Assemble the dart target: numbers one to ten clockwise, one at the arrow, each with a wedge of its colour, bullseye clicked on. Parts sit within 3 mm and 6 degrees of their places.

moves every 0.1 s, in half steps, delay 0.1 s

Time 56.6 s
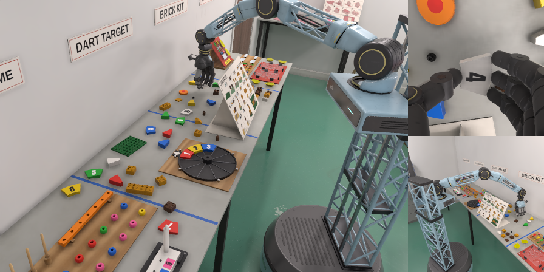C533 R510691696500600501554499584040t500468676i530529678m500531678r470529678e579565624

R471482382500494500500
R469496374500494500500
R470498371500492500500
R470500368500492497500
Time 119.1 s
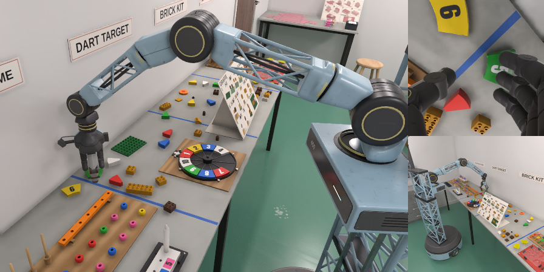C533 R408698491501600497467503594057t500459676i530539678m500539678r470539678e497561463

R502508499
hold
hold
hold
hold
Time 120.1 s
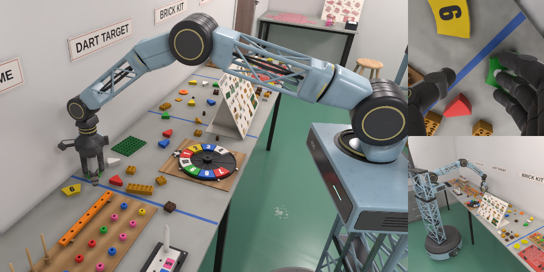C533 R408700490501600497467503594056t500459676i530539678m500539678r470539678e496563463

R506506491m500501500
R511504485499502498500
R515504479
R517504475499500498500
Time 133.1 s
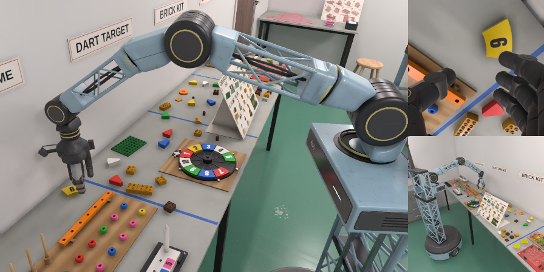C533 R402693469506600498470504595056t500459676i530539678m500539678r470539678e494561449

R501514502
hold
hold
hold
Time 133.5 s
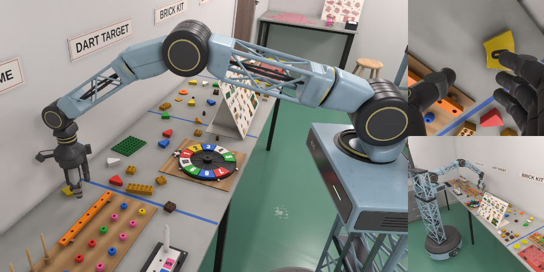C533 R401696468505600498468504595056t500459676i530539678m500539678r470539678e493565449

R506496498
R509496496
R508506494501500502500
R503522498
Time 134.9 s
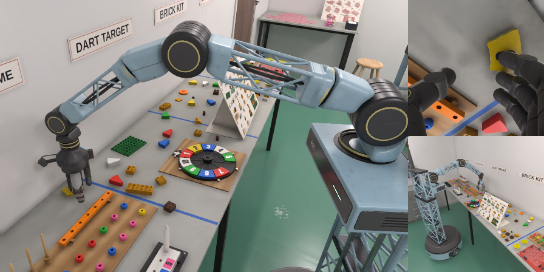C533 R402700468504600498468503595056t500459676i530539678m500539678r470539678e492565448

R500506503
R502506499
R506506498i500502501
R513504501
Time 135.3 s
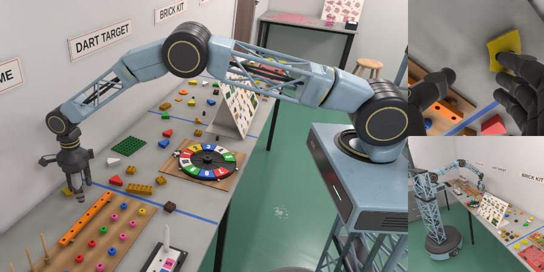C533 R402700468504600497467504594056t500459676i530538677m500539678r470539678e493566449

R521504502
R527504503
R531504502i500502501
R531504502
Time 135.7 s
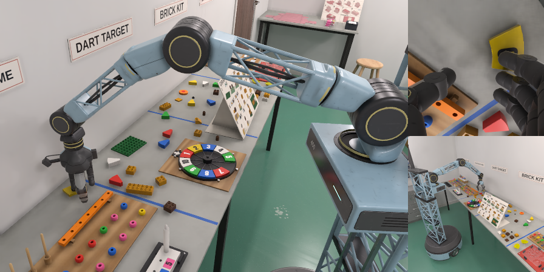C533 R405700468503600497467504594056t500459676i530538678m500539678r470539678e493562450

R530504500
R524504499i500502501
R518504501
R513504501
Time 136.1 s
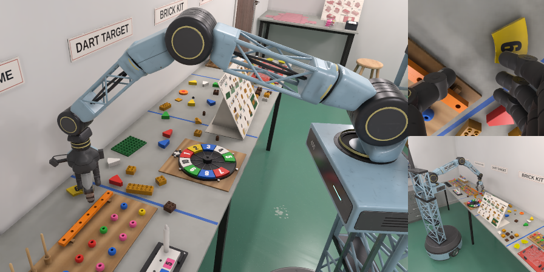C533 R411700468503600497467504594056t500459676i530539678m500539678r470539678e495557450

hold
hold
hold
R500492500
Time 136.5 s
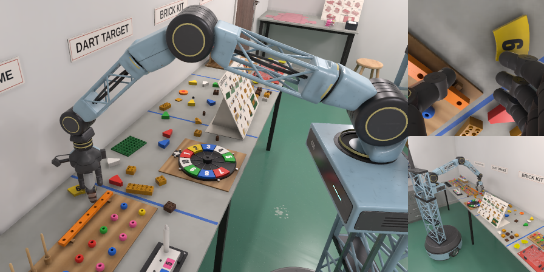C533 R412700468503600497467504594056t500459676i530539678m500539678r470539678e495556450

R494480505500496497500
R471476521502482503500
R449482535505470506500i500499499
R450494537504470505500
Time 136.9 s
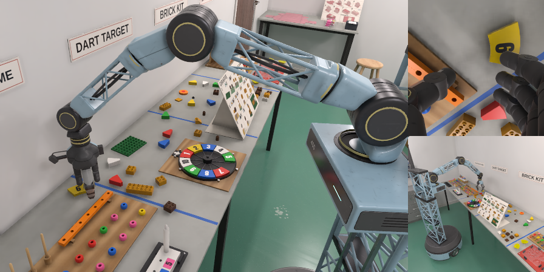C533 R408697471502600499460502591057t500459676i530540679m500539678r470539678e495556450

R465502526502478503500
R484504512
R492500503501496502500
hold
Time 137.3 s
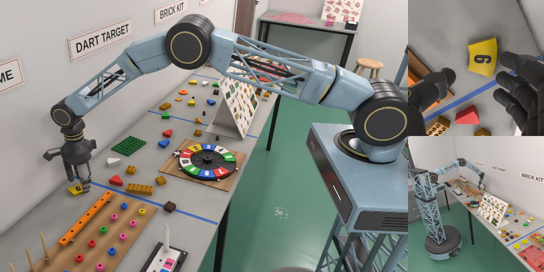C533 R402697476501600501448500585057t500459676i530539678m500539678r470539678e494562453

R500500500
hold
hold
R491498504500504503500t500501500i500499500m500498500r500499500
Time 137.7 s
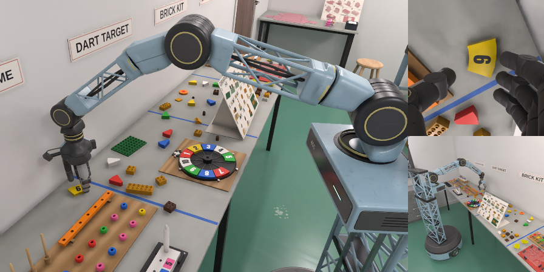C533 R402697476501600501448500585057t500459676i530539678m500539678r470539678e494562453

R483496510501506504500i500500501m500499500r500500501
R485496511t500504500i500498500m500498500r500499500
Rt500501500i500499500r500499500
Rm500499500
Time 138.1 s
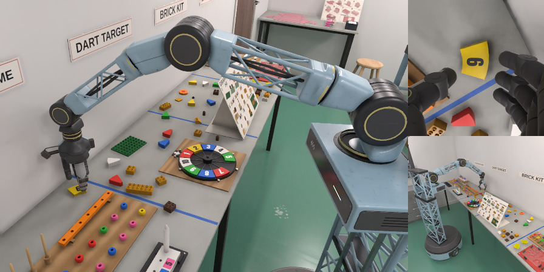C533 R399696477499600501450498587054t500461676i530539678m500538678r470539678e494563454

Rt500503500i500498500m500497500r500497500
Rt500501500i500499500m500499500r500499500
R495502496500498500500t500502500m500499500
R487508492499496498500t500499500i500499500r500499500
R486522491499496498500
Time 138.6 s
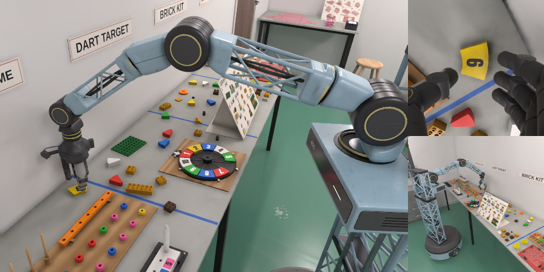C533 R399696477499600501449498586050t500462676i530537678m500536678r470537678e494564454

R491538494
R498540497500498500500
R499528498
R500514500
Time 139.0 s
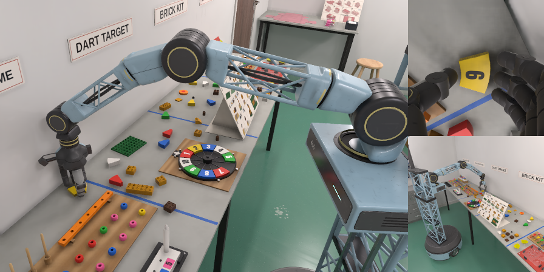C533 R397703476500600501448499585051t500462676i530537678m500536678r470536678e492571453

hold
Rm500501500
Rt500501500i500499500m500499500r500499500
Rt500505500i500495500m500495500r500495500
Rt500508500i500492500m500491500r500492500
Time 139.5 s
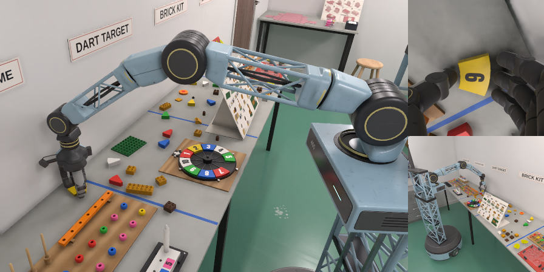C533 R397704476499600501448499585050t500462676i530536678m500535678r470536678e492572453

Rt500510500i500495500m500495500r500495500
Rt500505500i500495500m500495500r500495500
Rt500499500i500495500m500501500r500496500
Rt500502499i500499500m500497499r500499500
Rt500505498r500500499
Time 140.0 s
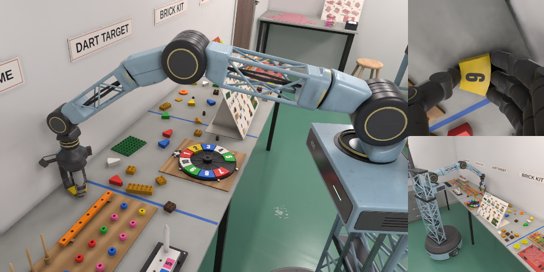C533 R397704476500600501448499585041t500466676i530527678m500531678r470528678e492572454

Ri500501500
Rt500506499i500499500m500496500r500499500
hold
hold
R500492500
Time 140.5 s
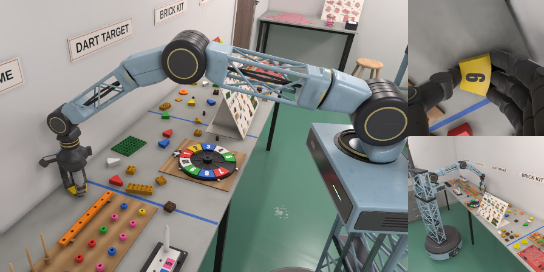C533 R397704476499600501448499585040t500468676i530528678m500530678r470528678e492572453

R503478500
R506456501500502500500
R515440504500508500500
R542440514500522500500
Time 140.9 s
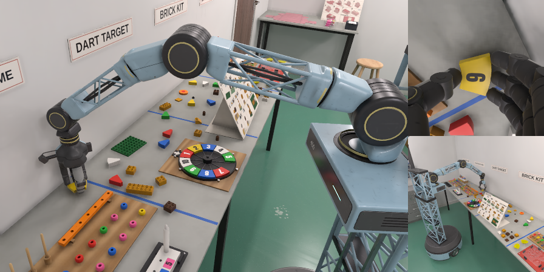C533 R398698476499600501448499586040t500468676i530528678m500531679r470528678e493568453

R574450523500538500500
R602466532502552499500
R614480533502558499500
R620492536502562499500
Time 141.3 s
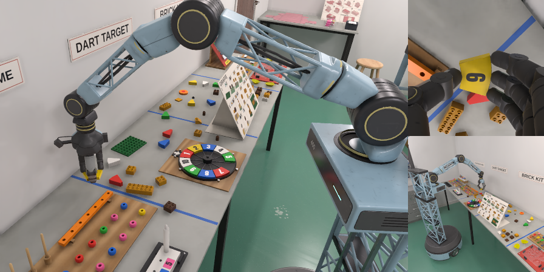C533 R414689481499600502475498597040t500468676i530528678m500531679r470528678e498549453

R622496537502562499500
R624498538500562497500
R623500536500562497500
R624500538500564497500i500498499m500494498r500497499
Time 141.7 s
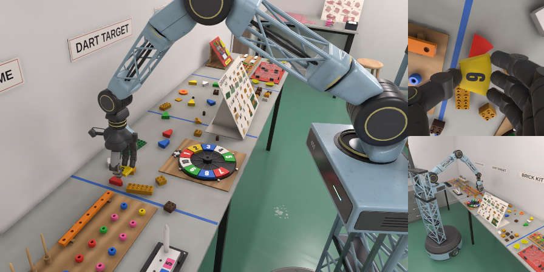C533 R438689488500600502518498598037t500469675i530528678m500530678r470528678e505533452

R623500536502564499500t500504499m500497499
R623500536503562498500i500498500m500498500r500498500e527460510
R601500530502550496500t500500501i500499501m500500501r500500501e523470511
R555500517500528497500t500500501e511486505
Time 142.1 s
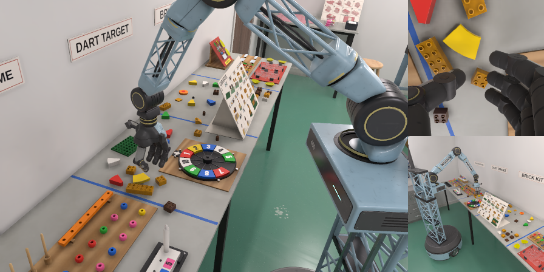C533 R463689495501600503558497581029t500473674i530526678m500526678r470525677e511524453

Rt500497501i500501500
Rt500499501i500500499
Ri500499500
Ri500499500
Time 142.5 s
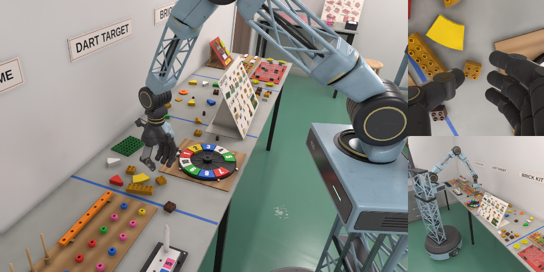C533 R467689496502600503564497576031t500472676i530526678m500526678r470526678e513522454

R500500500500500500500t500499500i500502501m500501500r500501501
Rt500488504i500516503m500512504r500516503
Rt500464507i500554503m500534506r500544504
Rt500447503i500584487m500546503r500578490
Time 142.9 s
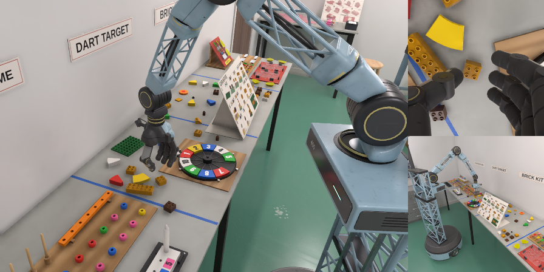C533 R467689496502600503564497576043t500466678i530534680m500533681r470534681e513522454

Rt500448496i500573481m500550496r500580477
Rt500464493i500541482m500535494
Ri500516490m500519495
Ri500513490m500507498r500509492
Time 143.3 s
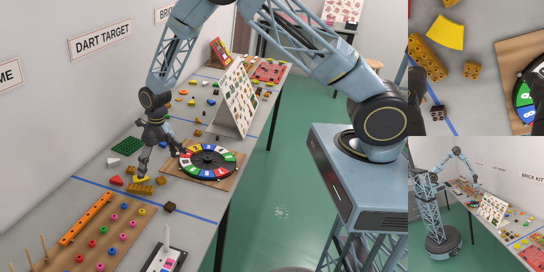C533 R467689496502600503564497576150t500413678i530614666m500587680r470619662e513522454

Rt500497499i500510492
R500500500500502500500t500500499m500499500
R500500500499506498500t500504500m500494500
R497500500498510497500t500508500m500491500
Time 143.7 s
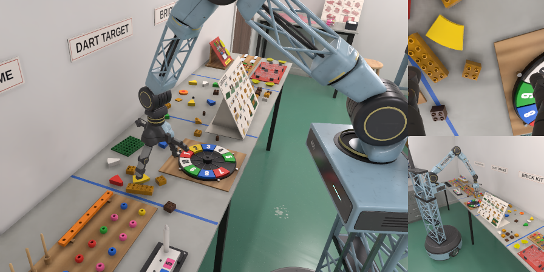C533 R467689496502600503565497576152t500410676i530624657m500589679r470624657e513522453

R494500502495518496500t500510499m500490499
R493500500495524496500t500510499m500490499
R491500502494528495500t500508499m500490499
R492498499494530495500t500507500m500490500
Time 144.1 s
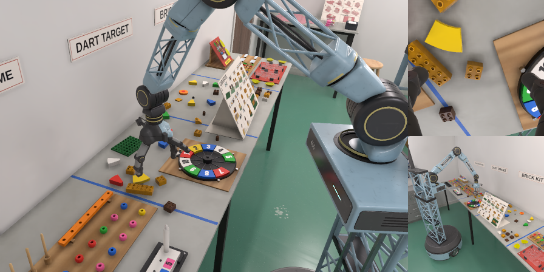C533 R466689496504600499575497566131t500421676i530625657m500576678r470625657e511524453

R491498502494530495500t500506500m500489500
R491500502492530496500t500507500m500489500
R491502502491530494500t500507499m500489500
R492500503492530496500t500508499m500489500
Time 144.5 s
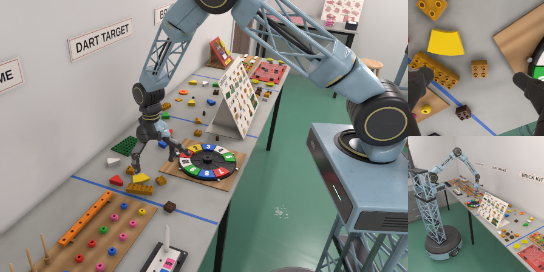C533 R464689496507600493587497549111t500428676i530625657m500563678r470625657e509527453

R492500503492530496500t500508500m500488500
R492500503490530497500t500508500m500488500
R491500502490530497500t500509500m500488500
R491500502492530499500t500509500m500488500
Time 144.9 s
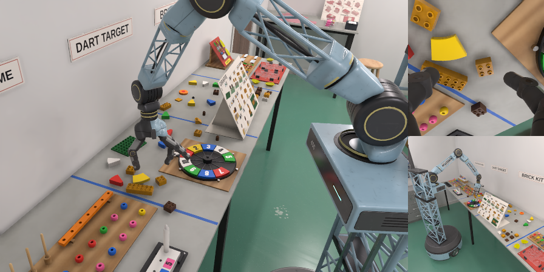C533 R463689497508599485596497529089t500437676i530625657m500549678r470625657e508529455

R493498500492530499500t500510500m500489500
R494500502490530500500t500510500m500495500
R494500502490530500500t500509500m500496500
R494500502490530500500t500510500
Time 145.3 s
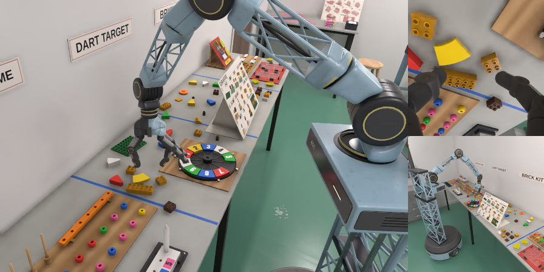C533 R461689497504597478600497508067t500448676i530625657m500538678r470625657e508531459

R493500500490530500500t500511500
R493502500491530502500t500501500m500498500
R494504502491530502500t500503500i500498502m500493499r500496504
R495502504490532503500t500502500i500499500m500501500r500501500
